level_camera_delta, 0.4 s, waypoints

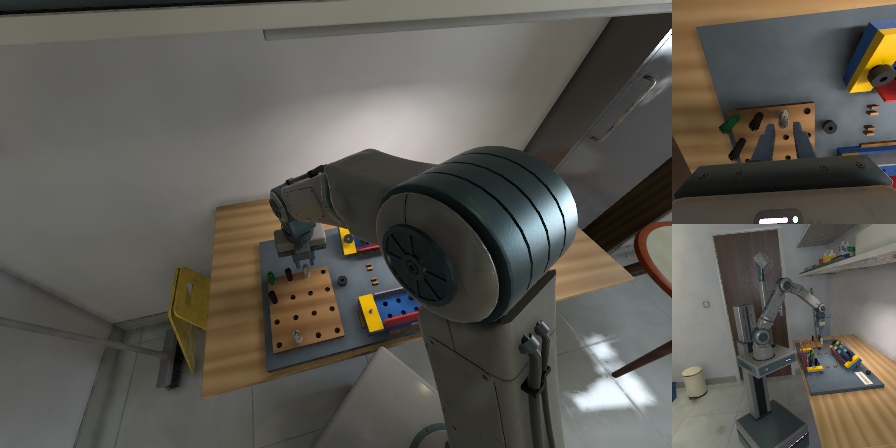R -81 562 341, 1 100 0, 97 -1 23, 25. Base. Head 40 50. Camera 671, 0 77 64, 100 0 0

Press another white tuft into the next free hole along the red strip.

R500517500500500500500 B500500500
